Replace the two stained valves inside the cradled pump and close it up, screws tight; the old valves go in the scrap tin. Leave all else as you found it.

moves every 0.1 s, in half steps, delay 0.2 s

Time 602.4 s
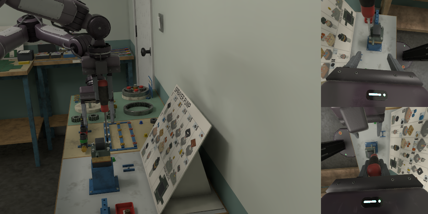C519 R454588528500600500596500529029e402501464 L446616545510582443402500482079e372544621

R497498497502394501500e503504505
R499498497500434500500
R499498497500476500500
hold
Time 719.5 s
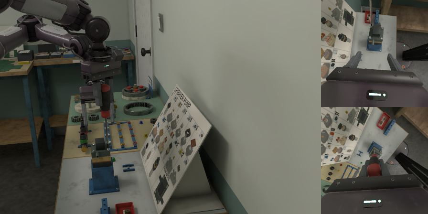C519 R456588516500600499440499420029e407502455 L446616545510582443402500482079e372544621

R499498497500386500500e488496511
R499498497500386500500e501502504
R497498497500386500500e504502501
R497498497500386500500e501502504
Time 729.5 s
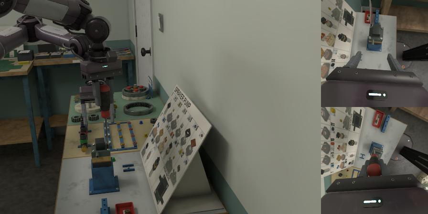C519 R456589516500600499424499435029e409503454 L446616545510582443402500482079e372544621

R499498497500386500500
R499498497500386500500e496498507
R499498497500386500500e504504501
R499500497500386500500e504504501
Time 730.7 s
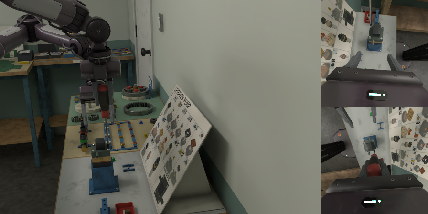C519 R456589517501600501598499519029e403498455 L446616545510582443402500482079e372544621

R497498497500392500500
R497498497500432500500
hold
hold
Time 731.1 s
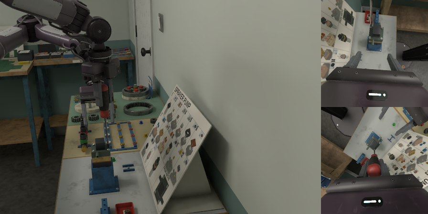C519 R456589516500600501551499586029e402498456 L446616545510582443402500482079e372544621

R499500497500500500500
hold
hold
R497506497
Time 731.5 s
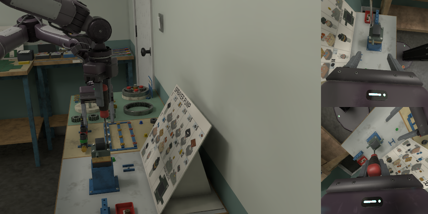C519 R456589516500600501542499591029e401498456 L446616545510582443402500482079e372544621

R497512497500508500500
R499510497500550500500
R499506497500594500500
R499506497500614500500
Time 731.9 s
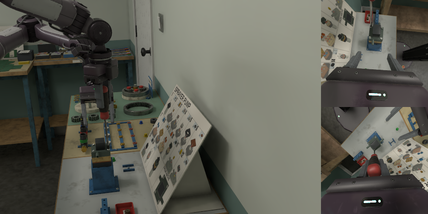C519 R456590516500600501544499590029e402498456 L445616545510582443402500482079e372544621

R499506497500618500500
R499506496502620501500
R499506496502620501500
R497506497500620500500
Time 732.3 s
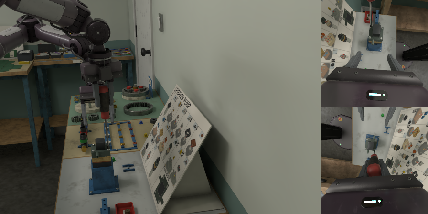C519 R456590517500600501590499543029e407501454 L445616545510582443402500482079e372544621

R497506497500620500500
R497506497500620500500
R497506495500620500500e521522500
R497506495500618500500e509512505
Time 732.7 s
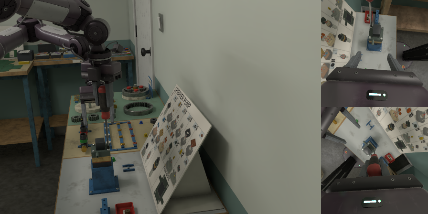C519 R456590517501600501590499456029e413507452 L445616545510582443402500482079e372544621

R497506495500620500500e506508506
R497506497500620500500e503506509
R497506497500620500500e501504511
R497506497500620500500e499502510
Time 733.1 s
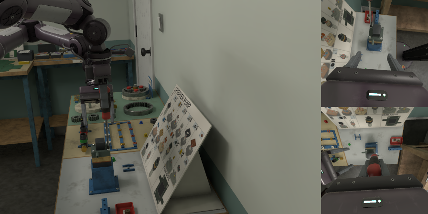C519 R456590516502600500511500401029e416509451 L445616545510582443402500482079e372544621

R497506497501620503500e499502508
R497506497501620503500e504508506
R497506497500620500500e507510504
R497506497500620500500e506506506
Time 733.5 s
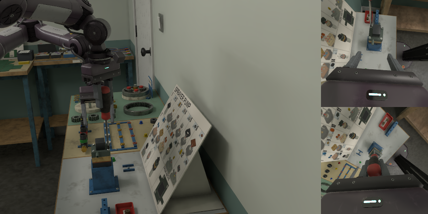C519 R456590516501600499429500429029e415508452 L445616545510582443402500482079e372544621

R497506497502616501500e505506504
R499506497502590501500e503506503
R499506497502560501500
R499506497500546500500
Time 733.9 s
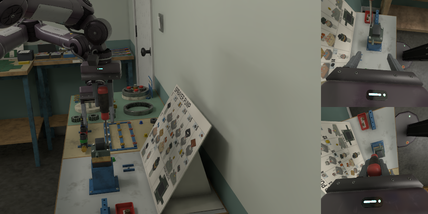C519 R456590516500600499400500508029e415509452 L445616545510582443402500482079e372544621

R499506497500544500500e503502503
R499506497502544501500
R499498497500494500500
hold
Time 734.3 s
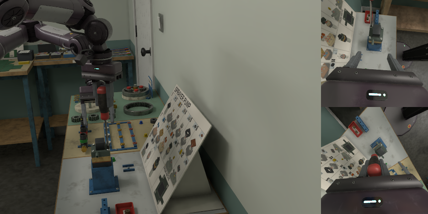C519 R456590516499600499410500543029e415509452 L445616545510582443402500482079e372544621

hold
hold
hold
R495502496501530498500e504506499
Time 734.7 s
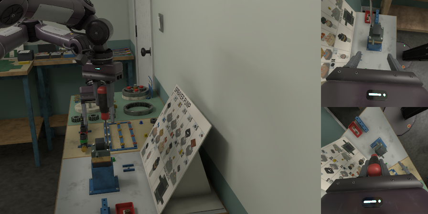C519 R456590516499600499409499541029e415509453 L446616545510582443402500482079e372544621

R495506496501554498500
R495506496503540499500
R497506497502516501500
R499506497501496503500
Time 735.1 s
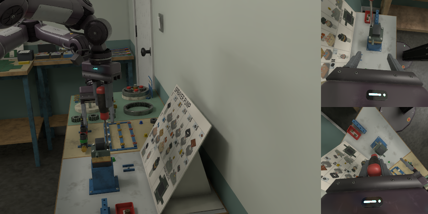C519 R456590516500600499418500557029e416509452 L445616545510582443402500482079e372544621

R499502497499486502500e495498509 L497496501500500500476
R497480497500488500500 L492478512502502501500
R494456498503490499500e475476505 L483454526502504501500
R490452497512474495500e480474470 L474430542504506499500
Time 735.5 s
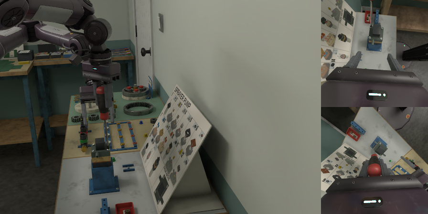C519 R456590516500600500418500558029e416509452 L446616545510582443402500482079e372544621

R485470495522452490500e495484431 L466414552506506500500
R483492493531438487500e507500406 L468414548506506502500
R483508494534430486500 L474428540506506502500
R482516496535428484500 L483446532
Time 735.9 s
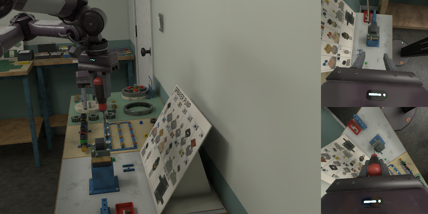C519 R455583517502600506410499544029e412504444 L442605553509583445401501485055e365542623

R480516498534428479500 L488464524504504501500
R478512497533430475500e500530416 L492482512
R478512497534432471500e495532423
R477512495536434465500e494538427
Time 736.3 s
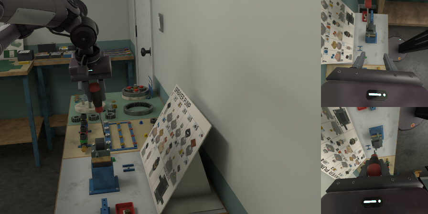C519 R451585516503593536401509486029e414509422 L437590562506585448401501489055e361540623

R477512493536436461500e493540431 L498498493
R479510493535438457500e492542439 L500492473
R480512496536442455500e493546443 L503488451
R481510494534450459500e494544454 L506482424
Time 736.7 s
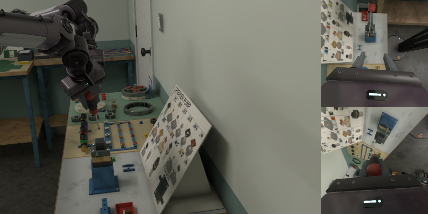C519 R446588515501580560425541447029e412516405 L436589563506585448401500489055e361540623

R481506494530456466500 L508476402
R485504495521466473500 L510474392
R491504495514478482500 L510476392e555464467
R494500498507488490500e505520491 L507492399e553468465
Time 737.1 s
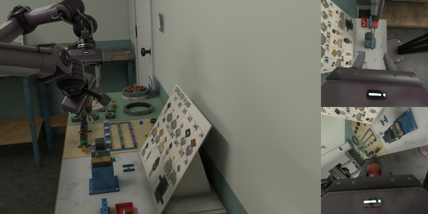C519 R442590515496563578466572440029e410525394 L438586547506585448401500489055e368535620

L506510409e553480467
R496498499500500500500 L505530432
L503542457498500499500
L500540473
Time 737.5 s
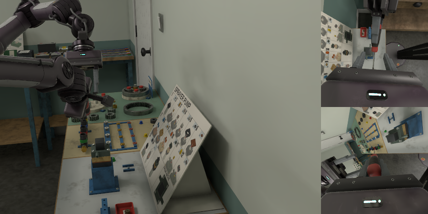C519 R441591514493558581479579442029e410529392 L440584525506586449401500490055e379529613

L499530483498500499460
L499518491500500500460
L499506497500500500460
R498498499 L498498499
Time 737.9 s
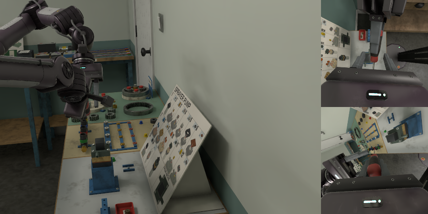C519 R441591514493558581479579442029e410529392 L441592518505585448401500490055e385531611

L498498499500500500461
L498498499
hold
hold
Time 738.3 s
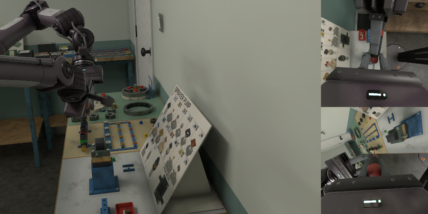C519 R441591514493558581478579442029e410529392 L441593518505585448401500490028e385531610

hold
hold
R497500503 L497498501
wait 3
R496500501500500500531
hold
hold
L498498499
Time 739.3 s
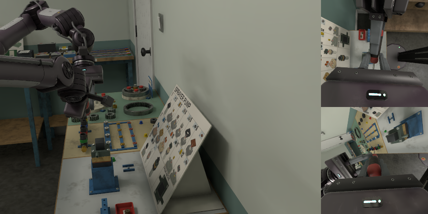C519 R441591515493558581478579442029e411529392 L441593518505585448401500490028e385531610

hold
hold
hold
hold
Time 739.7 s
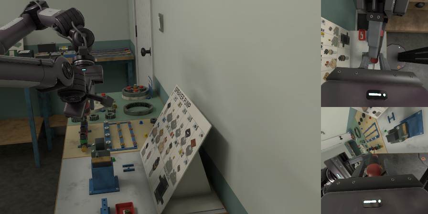C519 R441591515493558581478579442056e411529392 L441593518505585448401500490028e385531610

R499496496
R502482475
R503464451
R503448425e448518446
R503436404
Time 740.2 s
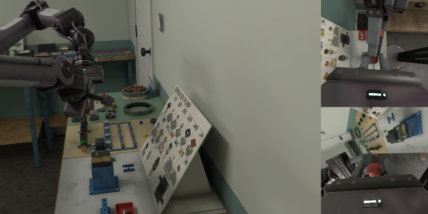C519 R441591514493558581478579442060e409529390 L441593518505585448401500490028e385531610

R507436393
R509442387 L501502498501500498500
R510448385 L516516490508498496500
R511450388500498500500 L533534481514496496500
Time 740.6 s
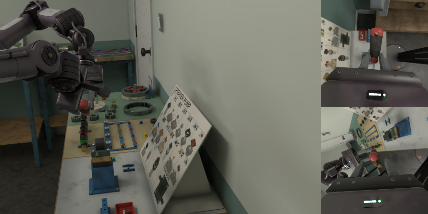C519 R443577493493558582478579443060e395534377 L441593518505585448401500490028e385531611

R510454396 L556554470521494494500e570478432
R509460408e482514490 L572568460528494490500e584478407
R506470430499498502500e495510496 L577574457531492489500e586486389
R502480454 L577576457531492487500
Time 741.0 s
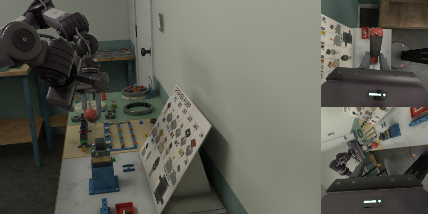C519 R445566469493557582479579443060e383541370 L449601514509590456401504487028e394528602

R500488481 L576574459531492487500
L575574461531492487500
L575576461531492487500
L572578460529494488500
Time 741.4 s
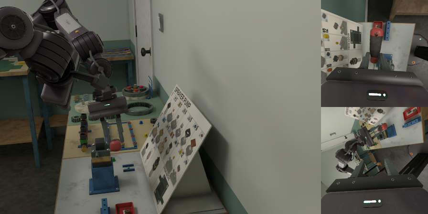C519 R447562458492557582478579443060e381543369 L466618504518596480402515485028e412528577

L554590469522496490500e526562380
L537598483515496492500e519580416
L519596493e515586454
R496498505 L503588503e510578482
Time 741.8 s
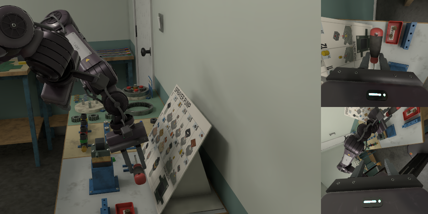C519 R447562458492557582478579443060e382543369 L481636495525597501404525485028e420538548

L498566506501500498500e505560491
L497544503e502544492
L496518501
L496504501
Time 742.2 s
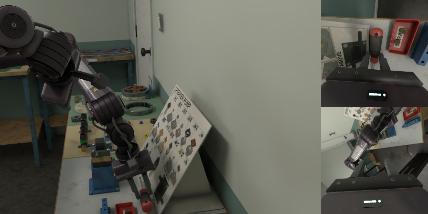C519 R447562458492557582478579442060e382543369 L484655495527596504405527485028e422553543

hold
hold
hold
hold
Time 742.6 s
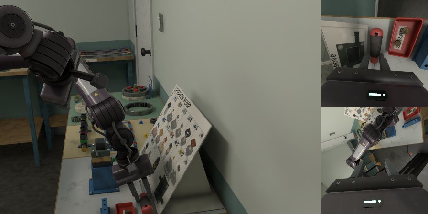C519 R447562458492557582479579443060e382543369 L484657495528596505405528484028e423556542

hold
hold
R499498504
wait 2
R497500501
L497498501
hold
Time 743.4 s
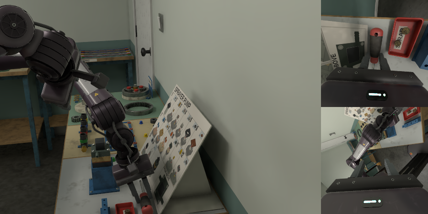C519 R447562458492557582479579442060e382543369 L484657495528596505405528484028e423556542

hold
hold
L497498501500500500516
hold
hold
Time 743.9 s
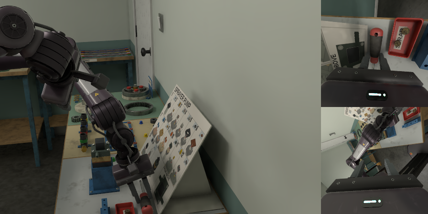C519 R447562458492557582478579443060e382543369 L484657494527596505405528485028e423556542

hold
hold
hold
L497490503
L497472503
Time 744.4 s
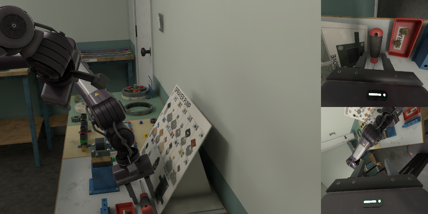C519 R447562458492557582479579443060e382543369 L484657494527596505405528485044e423556542

L497446503
L493418502
L487400500
L479392500e489438513
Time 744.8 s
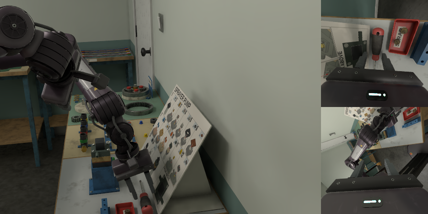C519 R447562458492557582478579443060e382543369 L484651495527596505405528485044e422552544

L477396499e486438512
L477412501e487450508
L481430500e488462505
L487448500
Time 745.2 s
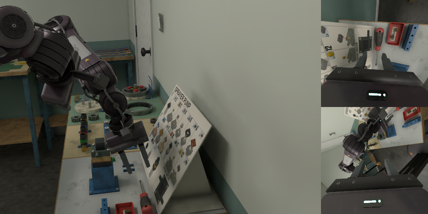C519 R447562458492557582479579443060e382543369 L481631494528596504405528485044e420538548

L489468501
L493486502
hold
hold
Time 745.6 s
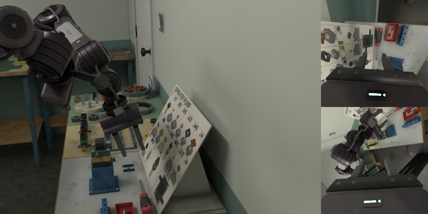C519 R447562458492557582479579443060e382543369 L478617494527596505405528485044e418531550

hold
hold
hold
L497498503
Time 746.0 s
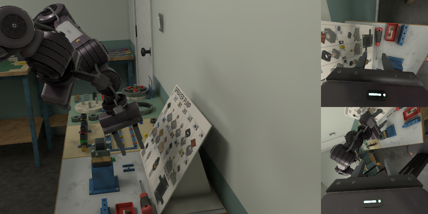C519 R447562458492557582478579443060e382543369 L478617494527596505405528485044e418531550

hold
hold
L497500503
hold
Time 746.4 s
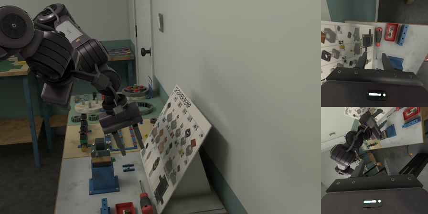C519 R447562458492557582479579443060e382543369 L478617494527596505405528485044e418531550

done
